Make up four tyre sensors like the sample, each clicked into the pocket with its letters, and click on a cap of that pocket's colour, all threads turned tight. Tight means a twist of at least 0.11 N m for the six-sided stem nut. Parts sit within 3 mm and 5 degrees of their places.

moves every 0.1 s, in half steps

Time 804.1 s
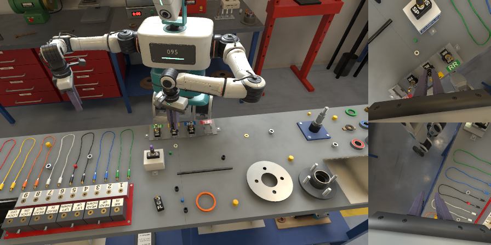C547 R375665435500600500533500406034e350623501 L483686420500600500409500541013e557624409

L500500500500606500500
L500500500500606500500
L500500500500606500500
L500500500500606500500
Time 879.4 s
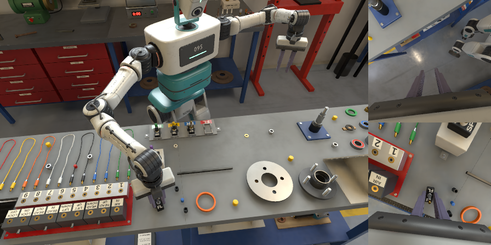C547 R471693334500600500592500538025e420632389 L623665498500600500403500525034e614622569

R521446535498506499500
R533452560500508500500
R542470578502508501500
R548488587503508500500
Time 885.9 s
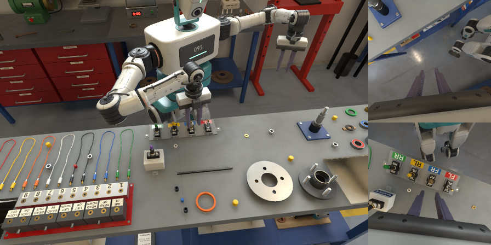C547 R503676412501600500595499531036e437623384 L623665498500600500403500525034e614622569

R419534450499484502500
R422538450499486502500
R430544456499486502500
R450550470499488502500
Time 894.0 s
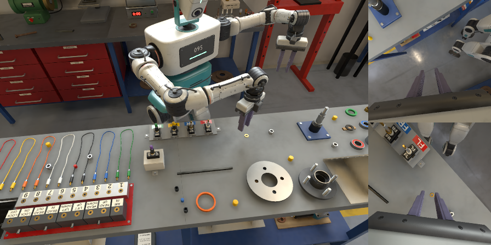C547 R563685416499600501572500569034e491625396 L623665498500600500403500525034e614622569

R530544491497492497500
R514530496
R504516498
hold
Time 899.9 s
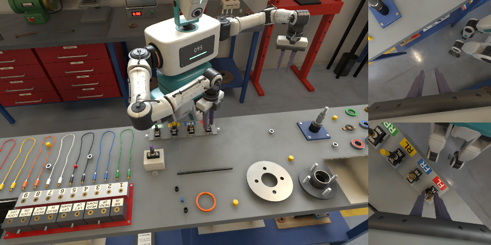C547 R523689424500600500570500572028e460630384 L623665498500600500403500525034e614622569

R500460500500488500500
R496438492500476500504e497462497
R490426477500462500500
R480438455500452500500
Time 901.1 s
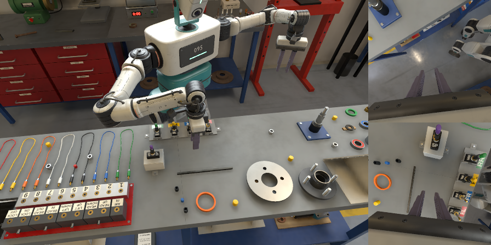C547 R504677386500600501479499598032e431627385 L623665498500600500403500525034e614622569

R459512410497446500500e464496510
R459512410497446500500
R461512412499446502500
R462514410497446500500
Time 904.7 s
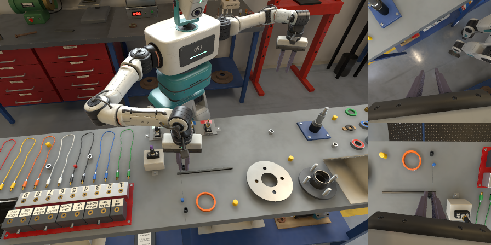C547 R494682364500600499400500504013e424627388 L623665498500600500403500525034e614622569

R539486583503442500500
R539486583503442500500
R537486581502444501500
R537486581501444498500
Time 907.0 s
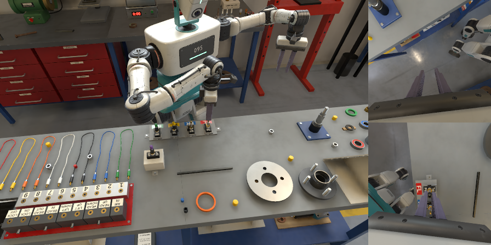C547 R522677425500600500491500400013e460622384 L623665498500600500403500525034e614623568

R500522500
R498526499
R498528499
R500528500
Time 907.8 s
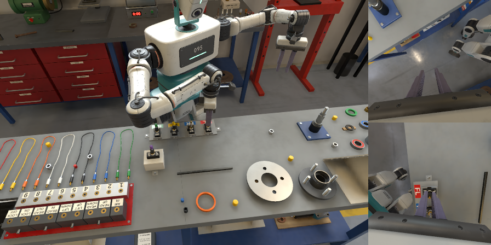C547 R522685425500600500491500400013e460627384 L623665498500600500403500525034e614622569

R500502500500544500500
R500504500500590500500
R500504500500606500500
R500502500500606500500e500498500
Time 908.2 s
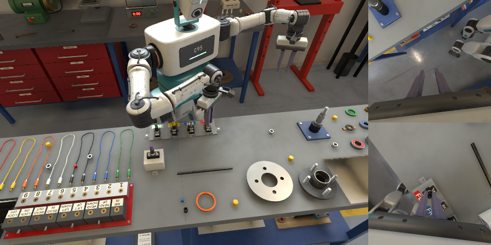C547 R522685425500600500442500419013e460627384 L623665498500600500403500525034e614623568

R500502500500606500500
R500504500500608500500
R500504500500606500500e500496500
R500504500500606500500
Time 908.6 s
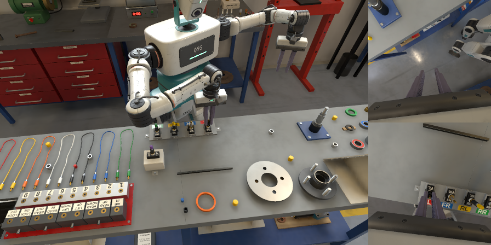C547 R522686425500600500401500485013e460626384 L623665498500600500403500525034e614622569

R500504500500608500500
R500502500500608500500
R500504500500606500500
R500504500500606500500e500494500
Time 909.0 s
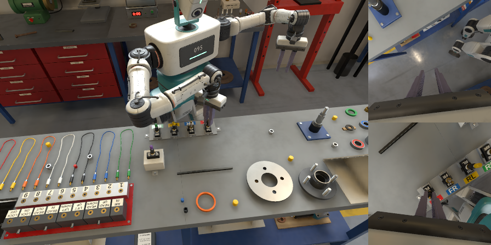C547 R522686425500600500421500561013e460626384 L623665498500600500403500525034e614622569

R500504500500606500500
R500504500500606500500
R500504500500606500500
R500504500500606500500
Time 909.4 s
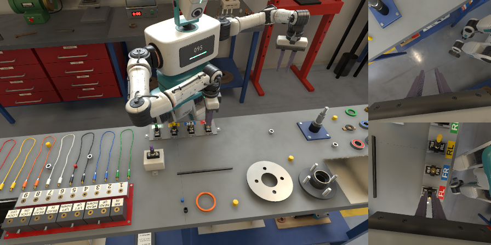C547 R522686425500600500499500600013e460626384 L623665498500600500403500525034e614622569

R500504500500608500500e500498500
R500504500500608500500
R501504498500606500500
R501504498500606500500e498498499
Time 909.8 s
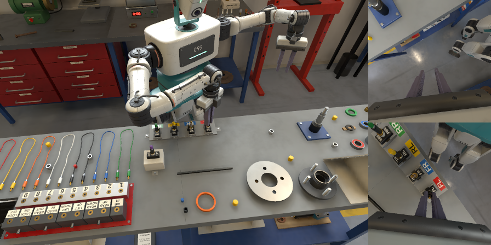C547 R522686425500600500572500570013e460625384 L623665498500600500403500525034e614622569

R500504500500606500500
R500504500500608500500
R500504500500608500500
R501504498500606500500e500496497
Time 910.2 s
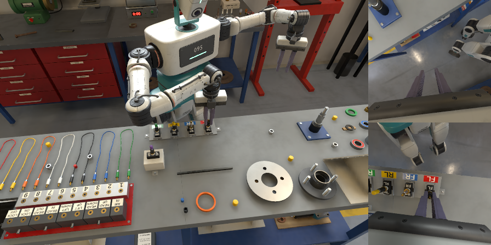C547 R522686425500600500600500496013e460625384 L623665498500600500403500525034e614622569

R501502498500606500500
R500502500500600500500
R500502500500562500500
R500502500500522500500
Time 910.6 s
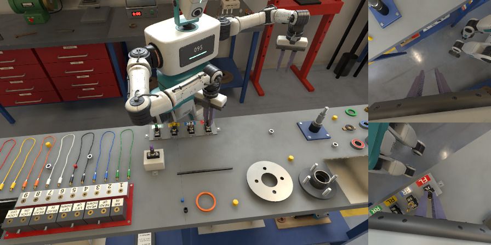C547 R522686425500600500582500443013e460624384 L623665498500600500403500525034e614622569

hold
hold
R500502500500500500510
R500500500500492500500
R500500500500454500500
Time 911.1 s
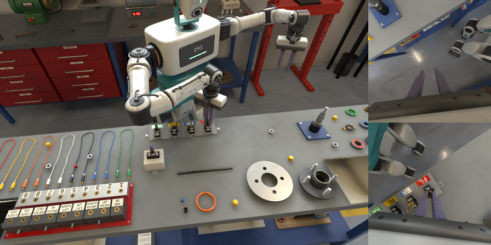C547 R522686425500600500582500443013e460624384 L623665498500600500403500525034e614622569

R500500500500414500500e497498500
R500500500500398500500
R500500500500396500500
R500500500500394500500
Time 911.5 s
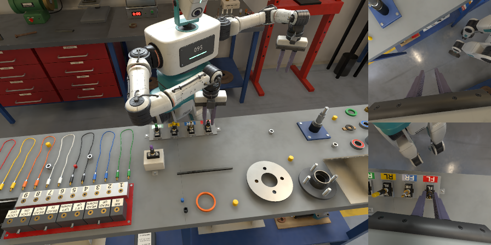C547 R522686425500600500599500512023e459625384 L623665498500600500403500525034e614622569

R501500498500394500500
R500500500500394500500e498498499
R500500500500394500500
R500500500500394500500
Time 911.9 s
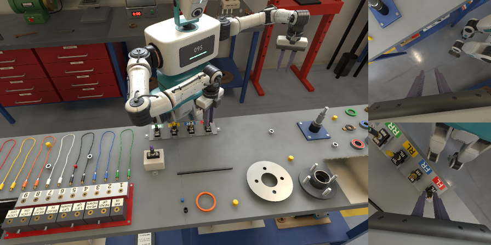C547 R522686425500600500568500573023e459625384 L623665498500600500403500525034e614622569

R500500500500394500500
R500500500500394500500
R500500500500394500500e503496500
R500500500500394500500
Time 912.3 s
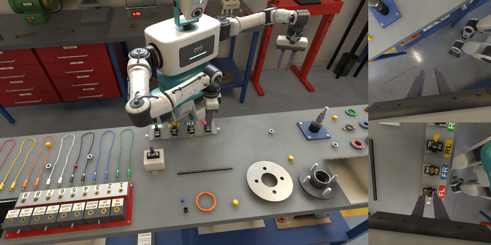C547 R522686425500600500484500599023e459626384 L623665498500600500403500525034e614623568

R500500500498394499500
R500500500498394499500
R500500500500394500500
R500500500500394500500e502498501
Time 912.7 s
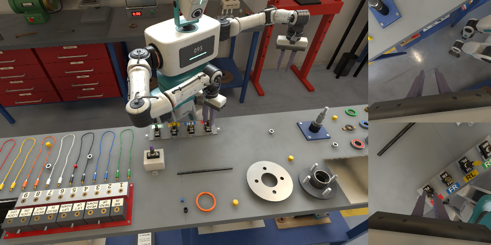C547 R522686425500600500418500557023e460627384 L623665498500600500403500525034e614623568

R500500500500394500500
R500500500500394500500
R500502500500396500500
R500500500500396500500
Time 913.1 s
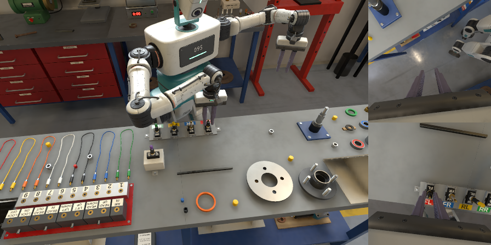C547 R522686425500600500402500480023e460627384 L623665498500600500403500525034e614622569

R500500500500394500500
R500500500500394500500e498496499
R500500500500394500500
R498498499500394500500
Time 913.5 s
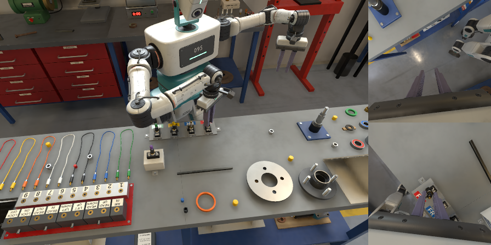C547 R522686425500600500438500421023e460627384 L623665498500600500403500525034e614623569

R500500500501402498500
R500500500501438498500
R500500500500478500500
hold
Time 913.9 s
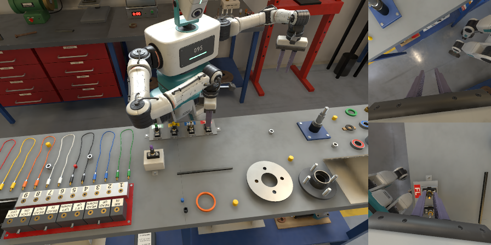C547 R522686425500600500492500400023e460628384 L623665498500600500403500525034e614623568

R500500500500502500477
hold
R500500500500500500500
hold
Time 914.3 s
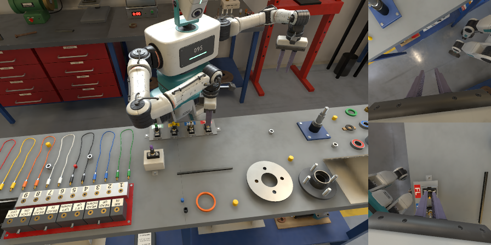C547 R522686425500600500491500400014e460628384 L623665498500600500403500525034e614623568

R500500500500508500500
R500500500500544500500
R500500500500584500500e500494500
R500500500500602500500
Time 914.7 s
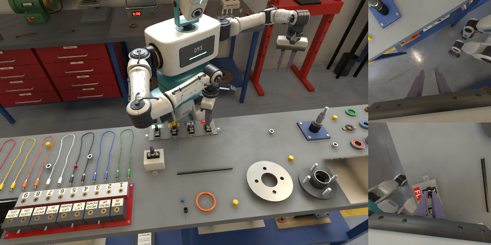C547 R522686425500600500468500405013e460627384 L623665498500600500403500525034e614623568

R500502500500606500500
R500502500500606500500
R500502500500606500500
R500502500500606500500e502494501
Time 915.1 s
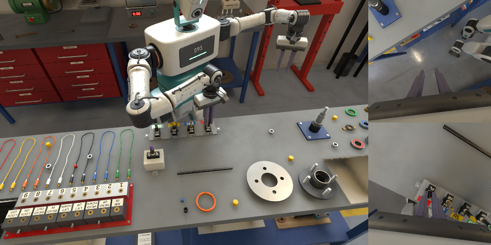C547 R522686425500600500410500457013e460627384 L623665498500600500403500525034e614623568

R500500500500606500500
R500502500500606500500
R501502498500606500500
R500502500500606500500e498492499
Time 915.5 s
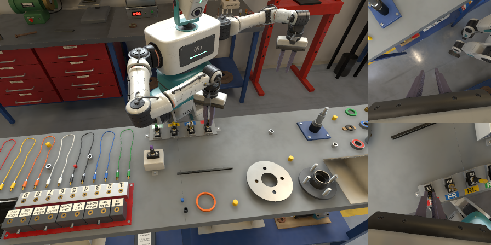C547 R522686425500600500410500544013e460627384 L623665498500600500403500525034e614622569

R500502500500606500500
R500502500500606500500
R500500500500606500500
R500500500500606500500
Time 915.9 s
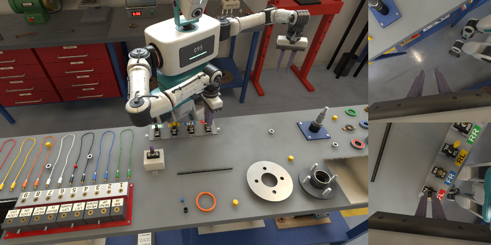C547 R522686425500600500470500595013e459626384 L623665498500600500403500525034e614622569

R500502500502606501500
R500502500502606501500
R500502500500606500500e500494500
R500502500500604500500
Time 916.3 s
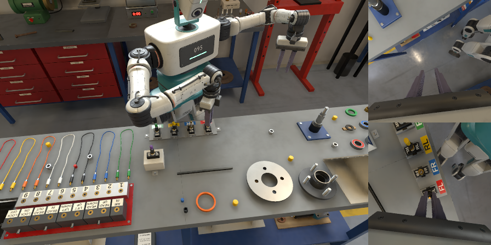C547 R522686425500600500548500588013e460625384 L623665498500600500403500525034e614622569

R500500500500604500500
R500500500500606500500
R500502500500606500500
R500500500500606500500e498496499
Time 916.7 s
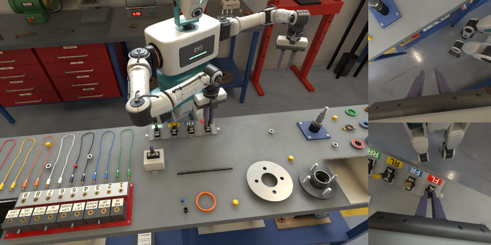C547 R522686425500600500596500526013e460625384 L623665498500600500403500525034e614622569

R500500500500606500500
R500500500500606500500
R500500500500600500500e496494499
R500500500500562500500
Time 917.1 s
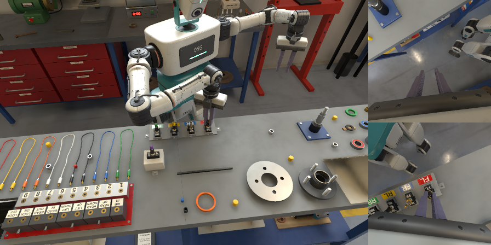C547 R522686425500600500587500450013e460624384 L623665498500600500403500525034e614622569

hold
R500500500500502500500
hold
R500500500500500500510
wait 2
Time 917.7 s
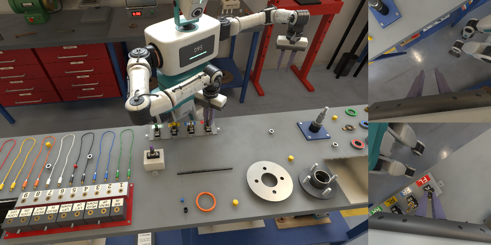C547 R522686425500600500582500443013e459624384 L623665498500600500403500525034e614622569

hold
hold
hold
R500500500500494500500
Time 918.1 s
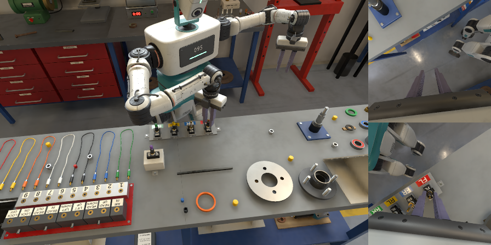C547 R522686425500600500582500443023e460624384 L623665498500600500403500525034e614622569

R500500500500456500500
R500500500500414500500
R500502500500398500500
R500500500500394500500
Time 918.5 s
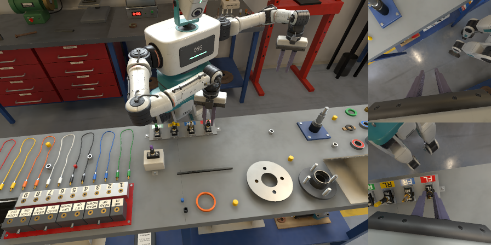C547 R522686425500600500598500482023e460625384 L623665498500600500403500525034e614622569

R500500500500394500500e498498499
R500500500500394500500
R500500500500394500500
R500500500500394500500
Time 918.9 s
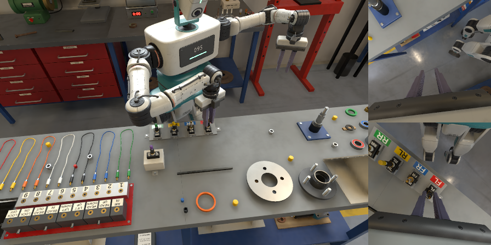C547 R522686425500600500575500566023e459625384 L623665498500600500403500525034e614622569

R500500500500394500500
R500500500500394500500e500500500
R500500500500394500500
R500500500500394500500
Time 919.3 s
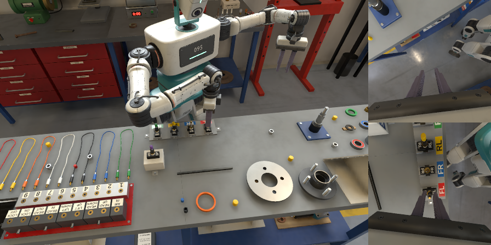C547 R522686425500600500504500600023e459626384 L623665498500600500403500525034e614622569

R500500500500396500500
R500500500500396500500e498496499
R500500500500394500500
R500500500500394500500
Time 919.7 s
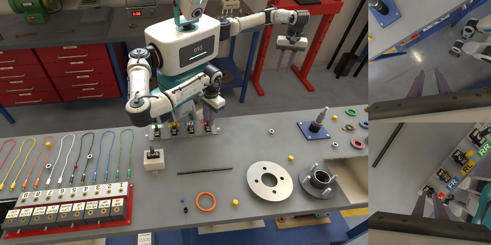C547 R522686425500600500439500579023e459626384 L623665498500600500403500525034e614622569

R500500500500394500500
R500500500498394499500
R500500500498394499500
R500500500500394500500e500498500
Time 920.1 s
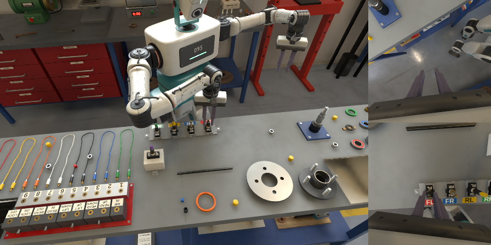C547 R522686425500600500401500510023e460627384 L623665498500600500403500525034e614622569

R501500498500394500500
R501500498500394500500
R500500500500394500500
R500500500500394500500
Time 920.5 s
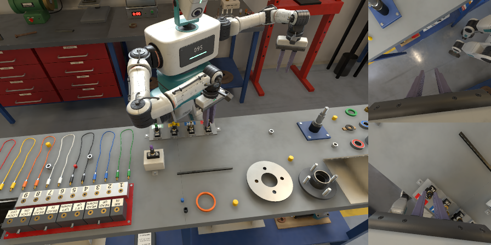C547 R523686425500600500431500428023e460627384 L623665498500600500403500525034e614622569

R500500500500394500500e500496500
R500500500500402500500
R500500500500440500500
R498500499500480500500
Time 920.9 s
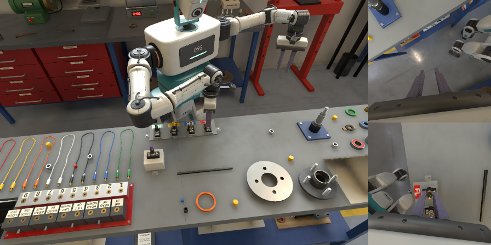C547 R523686425500600500490500401023e460627384 L623665498500600500403500525034e614622569

hold
R500500500500500500477
hold
hold
hold
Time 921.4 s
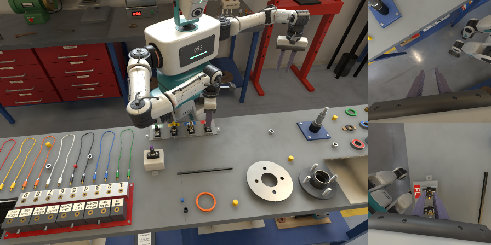C547 R522686425500600500491500400015e460627384 L623665498500600500403500525034e614622569

hold
hold
R500500500500508500500
R500500500500544500500
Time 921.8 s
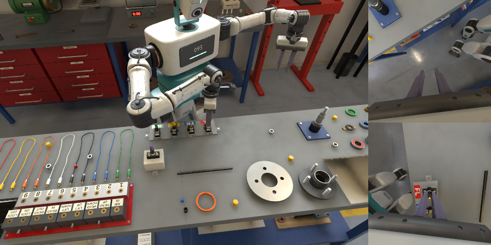C547 R522686425500600500484500401013e460627384 L623665498500600500403500525034e614622569

R500500500500584500500
R500500500500602500500
R500500500500606500500e498494499
R500500500500606500500 Le501500498
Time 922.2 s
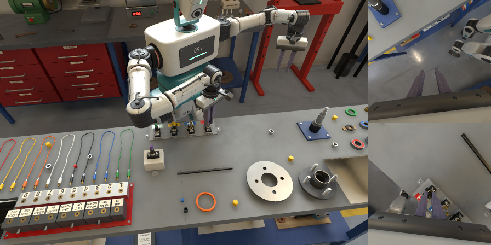C547 R522686425500600500427500432013e460627384 L623665498500600500403500525034e614623568

R500500500500606500500
R500500500500606500500
R500500500500606500500
R500500500500606500500
